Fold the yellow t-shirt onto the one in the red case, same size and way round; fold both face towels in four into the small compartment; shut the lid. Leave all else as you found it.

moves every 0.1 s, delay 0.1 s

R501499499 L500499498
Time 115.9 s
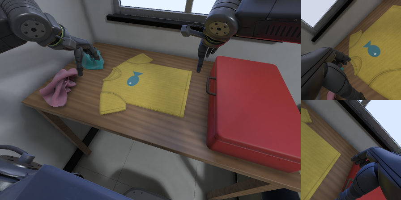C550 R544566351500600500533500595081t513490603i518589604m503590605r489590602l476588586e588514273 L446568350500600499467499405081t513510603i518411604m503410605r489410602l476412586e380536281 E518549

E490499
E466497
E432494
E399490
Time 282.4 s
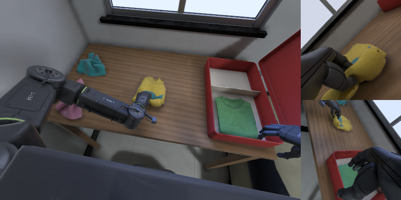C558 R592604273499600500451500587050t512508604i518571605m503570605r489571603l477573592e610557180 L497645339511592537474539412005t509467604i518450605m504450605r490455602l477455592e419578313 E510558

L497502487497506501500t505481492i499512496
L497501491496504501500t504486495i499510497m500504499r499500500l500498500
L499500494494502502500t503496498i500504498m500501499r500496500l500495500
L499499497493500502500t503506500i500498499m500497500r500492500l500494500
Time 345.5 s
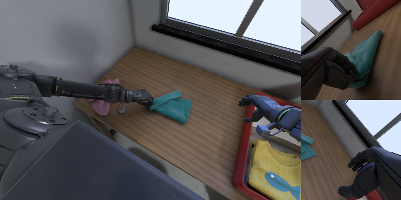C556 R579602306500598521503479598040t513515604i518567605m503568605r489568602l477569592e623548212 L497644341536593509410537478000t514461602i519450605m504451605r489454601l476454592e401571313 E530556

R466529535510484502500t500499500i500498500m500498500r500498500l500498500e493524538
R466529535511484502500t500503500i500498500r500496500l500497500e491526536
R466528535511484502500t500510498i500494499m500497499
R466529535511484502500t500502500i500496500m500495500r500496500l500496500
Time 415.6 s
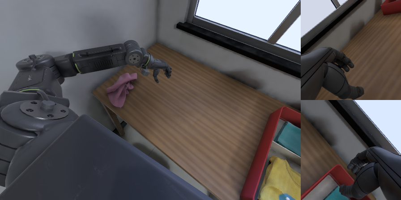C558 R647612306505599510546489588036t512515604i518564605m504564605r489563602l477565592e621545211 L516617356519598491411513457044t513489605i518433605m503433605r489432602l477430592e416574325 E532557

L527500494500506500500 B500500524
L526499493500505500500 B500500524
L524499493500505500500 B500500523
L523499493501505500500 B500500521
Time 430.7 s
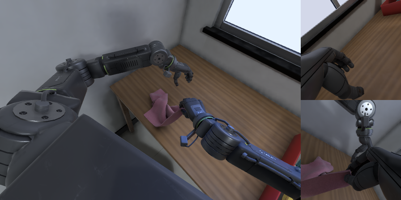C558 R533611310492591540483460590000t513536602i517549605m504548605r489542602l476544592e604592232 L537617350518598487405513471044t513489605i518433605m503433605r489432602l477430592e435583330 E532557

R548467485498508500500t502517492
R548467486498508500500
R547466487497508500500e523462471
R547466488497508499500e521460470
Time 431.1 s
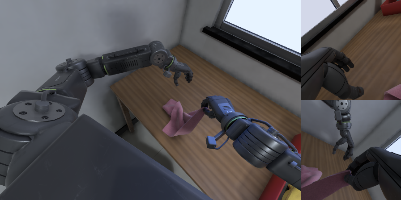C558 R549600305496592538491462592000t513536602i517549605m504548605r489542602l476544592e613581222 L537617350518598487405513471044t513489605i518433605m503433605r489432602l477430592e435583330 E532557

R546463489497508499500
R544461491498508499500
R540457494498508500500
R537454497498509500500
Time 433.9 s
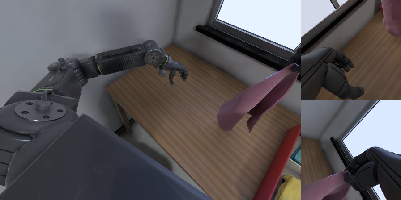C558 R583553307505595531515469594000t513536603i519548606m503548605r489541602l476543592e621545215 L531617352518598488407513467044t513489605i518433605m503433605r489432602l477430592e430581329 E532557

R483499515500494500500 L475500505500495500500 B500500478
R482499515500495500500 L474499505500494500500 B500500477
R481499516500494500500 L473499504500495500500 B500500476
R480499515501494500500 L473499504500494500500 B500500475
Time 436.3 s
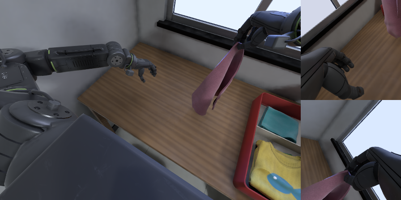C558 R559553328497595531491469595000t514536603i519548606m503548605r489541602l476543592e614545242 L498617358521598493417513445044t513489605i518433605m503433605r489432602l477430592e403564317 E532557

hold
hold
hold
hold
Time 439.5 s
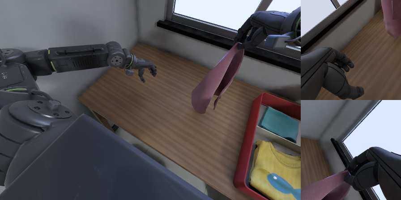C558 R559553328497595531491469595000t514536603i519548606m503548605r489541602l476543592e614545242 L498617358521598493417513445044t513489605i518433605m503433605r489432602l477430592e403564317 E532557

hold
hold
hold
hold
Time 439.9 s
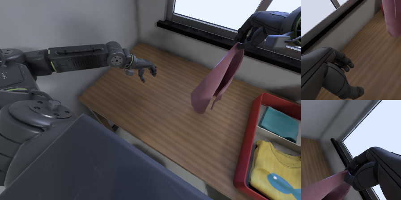C558 R559553328497595531491469595000t514536603i519548606m503548605r489541602l476543592e614545242 L498617358521598493417513445044t513489605i518433605m503433605r489432602l477430592e403564317 E532557

hold
hold
hold
hold
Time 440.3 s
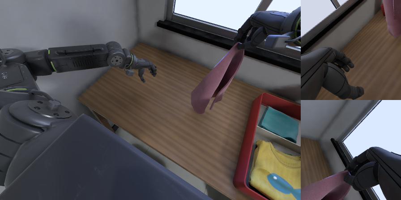C558 R559553328497595531491469595000t514536603i519548606m503548605r489541602l476543592e614545242 L498617358521598493417513445044t513489605i518433605m503433605r489432602l477430592e403564317 E532557

hold
hold
hold
hold
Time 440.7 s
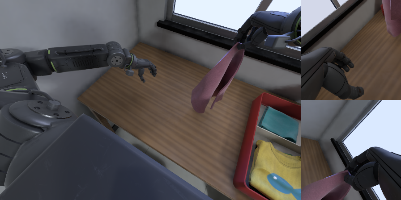C558 R559553328497595531491469595000t514536603i519548606m503548605r489541602l476543592e614545242 L498617358521598493417513445044t513489605i518433605m503433605r489432602l477430592e403564317 E532557

hold
R500499499500498500500 L504499497498501500500
R500499499500497500500 L509498496496502499500t500499500
R500499499500494500500 L516498494492504498500
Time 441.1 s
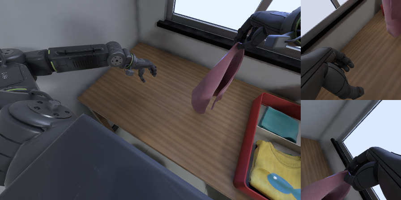C558 R559553328497595531491469595000t514536603i519548606m503548605r489541602l476543592e614545242 L498617358521598492417513445044t513489605i518433605m503433605r489432602l477430592e403564317 E532557

R500499499501492500500 L522497493490505497500r500501500l500501500
R500499499501491500500 L525497491489506497500i500501500m500501500
R499500499500491500500 L526497491488507497500i500501500m501500500
R499500499500491500500 L526496491488507497500t500495500i500503500m500501500
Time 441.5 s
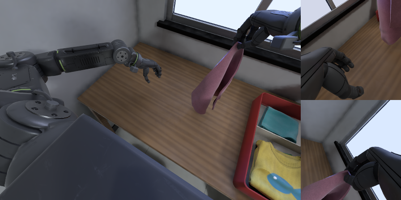C558 R559553328495595531483468593000t514536603i519548606m503548605r489541602l476543592e614546241 L505616355522596481415510449043t513488605i518433605m503433605r489433602l477431592e408569320 E532557

R499499499500490500500 L526496491488507497500t500499500i500501500m500502500r500501500
R499499499500490500500 L526496491488506497500t500495499i500503500l500501500
R499499499500490501500 L526497490488506497500t500501500i500501500r500501500
R499499499500491501500 L526497490489506497500r500501500
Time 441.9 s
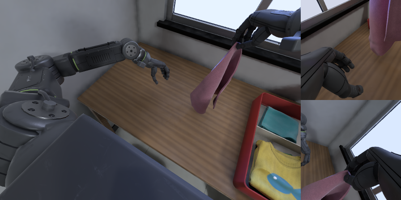C558 R558553328491595530472469591000t514536603i519548606m503548605r489541602l476543592e614547241 L514615352523591465411505455038t513485604i518435605m503434605r489434602l477432592e416575324 E532557

R499499499500491500500 L525498491489506497500t500502500m500501500r500501500l500501500
R499499499500490500500 L525498491488506497500
R499499500500490500500 L525498491488506497500m500499500r500501500
R499499500501490500500 L526498491488507496500t500499500m500501500l500501500
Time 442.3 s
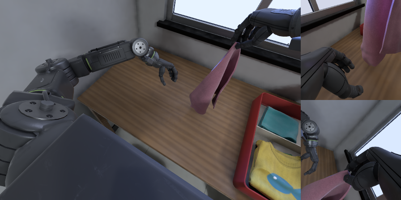C558 R558553328488595528462469587000t514536603i519548606m503548605r489541602l476543592e614548241 L522614348523584451408502461038t513486604i518436605m503435605r489434602l477433592e425580327 E532557

R499499499501491500500 L526497491488507496500t500500501m500499500r500501500
R499500499500491500500 L526497490488506497500t500495500i500503500m500501500r500501500
R498500499500491500500 L525497490489506497500t500499500i500501500m500501500
R499500499500492500500 L521498492491505498500t500494499i500503500m500502500r500501500l500501500
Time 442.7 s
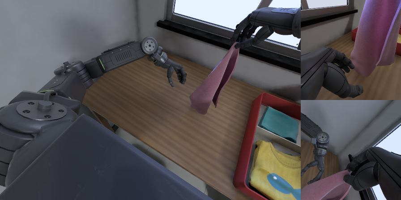C558 R557553328484595527452469582000t514536603i519548606m503548605r489541602l476543592e614549241 L531614345521574437405501469037t513485605i518436605m503435605r489435602l477434592e435585329 E532557

R499499499500494500500 L516499494493504498500t500501500i500499500
R500499499500496500500 L510499496496502499500
hold
hold
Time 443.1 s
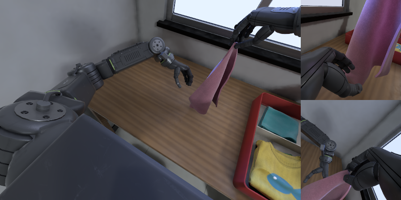C558 R557553328482595525446469578000t514536603i519548606m503548605r489541602l476543592e613550242 L537613343519567429403500474033t513483604i518437605m503437605r489436602l477434592e443587330 E532557

hold
hold
hold
hold
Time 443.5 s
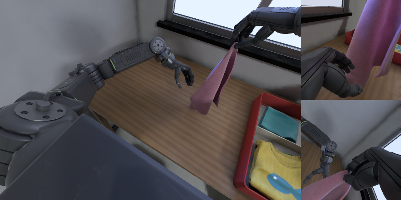C558 R557553329482595525445469578000t514536603i519548606m503548605r489541602l476543592e613550242 L538613342519567428403500474035t513484604i518437605m503437605r489436602l477434592e443587330 E532557

R499499498
hold
hold
hold
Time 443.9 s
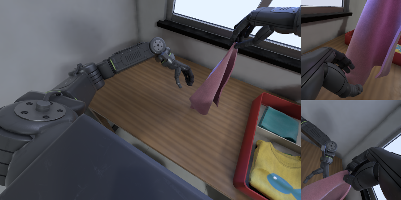C558 R557553328482595525445469578000t514536603i519548606m503548605r489541602l476543592e613550242 L538613342519567428403500474035t513484604i518437605m503437605r489436602l477434592e443587330 E532557

hold
hold
hold
hold
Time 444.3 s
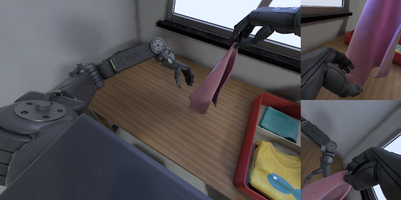C558 R557553328482595525445469578000t514536603i519548606m503548605r489541602l476543592e613550242 L538613342519567428403500474035t513484604i518437605m503437605r489436602l477434592e443587330 E532557

hold
hold
hold
hold
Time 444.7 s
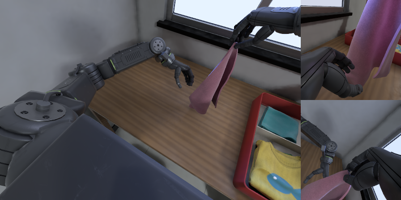C558 R557553328482595525445469578000t514536603i519548606m503548605r489541602l476543592e613550242 L538613342519567428403500474035t513484604i518437605m503437605r489436602l477434592e443587330 E532557

hold
hold
hold
hold
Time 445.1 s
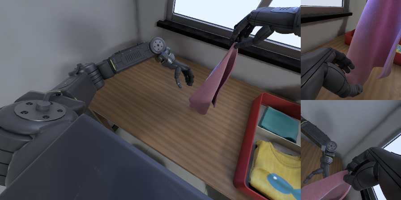C558 R557553328482595525445469578000t514536603i519548606m503548605r489541602l476543592e613550242 L538613342519567428403500474035t513484604i518437605m503437605r489436602l477434592e443587330 E532557

hold
hold
hold
hold
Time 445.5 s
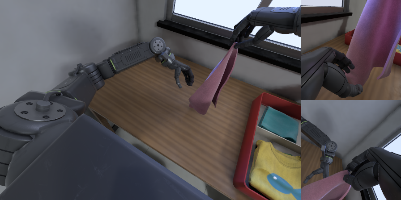C558 R557553328482595525445469578000t514536603i519548606m503548605r489541602l476543592e613550242 L538613342519567428403500474035t513484604i518437605m503437605r489436602l477434592e443587330 E532557

hold
hold
hold
hold
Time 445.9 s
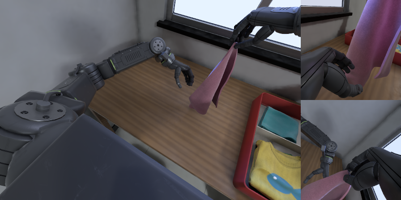C558 R557553328482595525445469578000t514536603i519548606m503548605r489541602l476543592e613550242 L538613342519567428403500474035t513484604i518437605m503437605r489436602l477434592e443587330 E532557

hold
hold
hold
hold
hold
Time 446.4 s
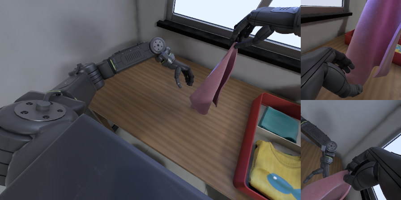C558 R557553328482595525445469578000t514536603i519548606m503548605r489541602l476543592e613550242 L538613342519567428403500474035t513484604i518437605m503437605r489436602l477434592e443587330 E532557

hold
hold
hold
hold
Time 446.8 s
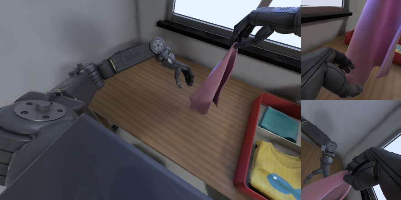C558 R557553328482595525445469578000t514536603i519548606m503548605r489541602l476543592e613550242 L538613342519567428403500474035t513484604i518437605m503437605r489436602l477434592e443587330 E532557

hold
hold
hold
hold
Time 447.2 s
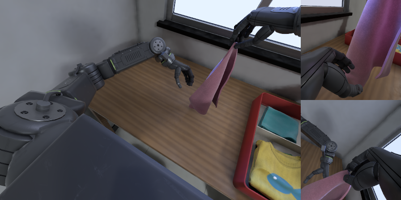C558 R557553328482595525445469578000t514536603i519548606m503548605r489541602l476543592e613550242 L538613342519567428403500474035t513484604i518437605m503437605r489436602l477434592e443587330 E532557

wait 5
L500500492500501500500
L501501485
L503503474500502500500
L504504468499503500500t500499500e495503497
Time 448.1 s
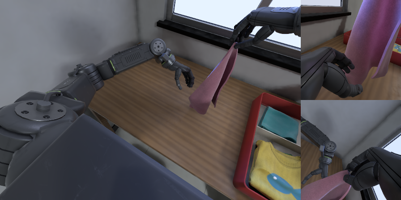C558 R557553328482595525445469578000t514536603i519548606m503548605r489541602l476543592e613550242 L538613340519567428403500475035t513484604i518437605m503437605r489436602l477434592e443588329 E532557

L505504466t499500500i500501500
L506502469t500499500i500502500m500501500r500502500l500501500
L506501473t500495499i500503500l500502500
L505500478t500499500i500501500l500501500
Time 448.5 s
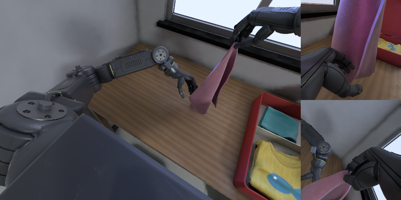C558 R557553328482595525445469578000t514536603i519548606m503548605r489541602l476543592e613550242 L540615329517567427403499477033t513484604i518438605m503438605r489437602l477435592e441589328 E532557

L503500485t500494499i500503500m500501500l500501500
L501500492t500502500i500499500
Li500499500
Lt500500501i500502500m500502500r500503500l500501500
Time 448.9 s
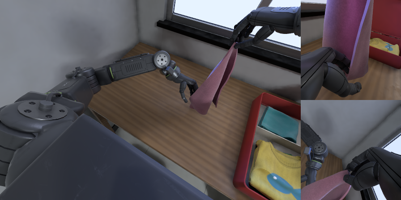C558 R557553328482595525445469578000t514536603i519548606m503548605r489541602l476543592e613550242 L541615324517567427403499477029t513481604i518439605m503439605r489438602l477436592e440590328 E532557

Lt500498500i500502500m500500501l500503500
Lt501489498i500506499m500502500
Lt500498500i500501500m500501500
Lt500493498i500504499m500503499r500503500l500504500
Lt499503501i500500501m500502500r500502500l500502500
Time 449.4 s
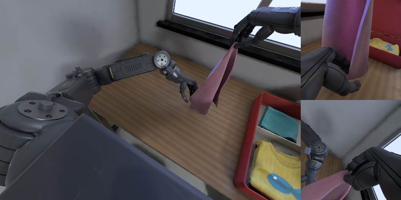C558 R557553328482595525445469578000t514536603i519548606m503548605r489541602l476543592e613550242 L541615324517566427403500477020t513475603i518444605m503441605r489442602l477441592e440590327 E532557

Lt500499500i500501500m500501500r500502500l500503500
Lt501492498i500505499m500502499
Lt500501500i500501500m500500501
Lt500494499i500504499m500502500r500505500l500504500
Lt499504502i500499501m500501501r500502500l500503500
Lt500504501i500499500m500501500r500503500l500503500
